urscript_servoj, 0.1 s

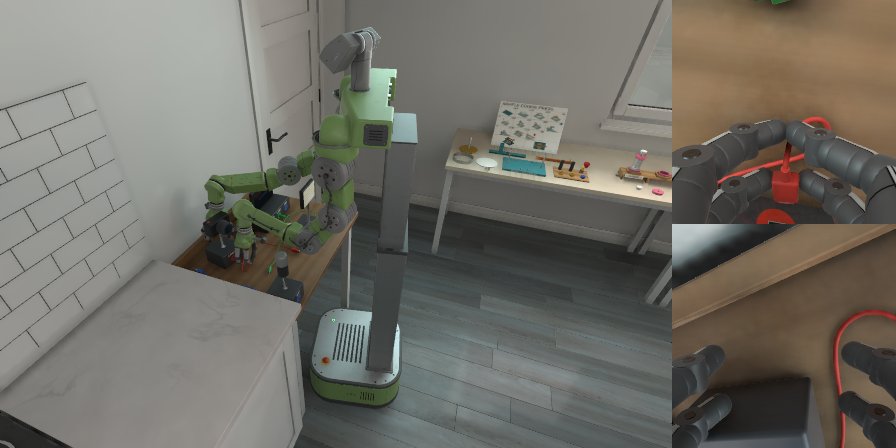R joints -15 33 21 32 157 94 -69, 646 -22 55, 11 13 -99, -56 -81 -17, 73, tips 18 -45 147, 18 45 146, -18 45 146, -18 -45 147. L joints -19 -3 27 78 133 123 58, 479 82 35, 7 5 -100, 12 99 6, 0, tips 18 7 146, 18 -6 146, -18 -13 147, -18 17 147. Torso joints 779. Base. Camera -68 1212 1111, 12 -79 -60, -99 -15 0
servoj([-0.2620, 0.5806, 0.3740, 0.5661, 2.7440, 1.6449, -1.2127]) # right
rq_move(107) # right
set_thumb([0.018, -0.045, 0.147]) # right
set_index([0.018, 0.045, 0.146]) # right
set_middle([-0.018, 0.045, 0.146]) # right
set_ring([-0.018, -0.045, 0.147]) # right
servoj([-0.3255, -0.0489, 0.4728, 1.3559, 2.3293, 2.1457, 1.0199]) # left
rq_move(255) # left
set_thumb([0.018, 0.007, 0.146]) # left
set_index([0.018, -0.006, 0.146]) # left
set_middle([-0.018, -0.013, 0.147]) # left
set_ring([-0.018, 0.017, 0.147]) # left
set_torso([0.779])
set_base([0.000, 0.000, 0.0000])

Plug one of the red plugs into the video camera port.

servoj([-0.2619, 0.5841, 0.3707, 0.5637, 2.7450, 1.6423, -1.2119]) # right
set_thumb([0.018, -0.044, 0.147]) # right
set_index([0.018, 0.045, 0.147]) # right
set_middle([-0.018, 0.045, 0.147]) # right
servoj([-0.2961, -0.1176, 0.4518, 1.4536, 2.4446, 2.0004, 0.9912]) # left
set_thumb([0.018, 0.005, 0.145]) # left
set_index([0.018, -0.002, 0.145]) # left
set_middle([-0.018, -0.008, 0.145]) # left
set_ring([-0.018, 0.010, 0.144]) # left
set_base([0.000, 0.000, 0.0001])
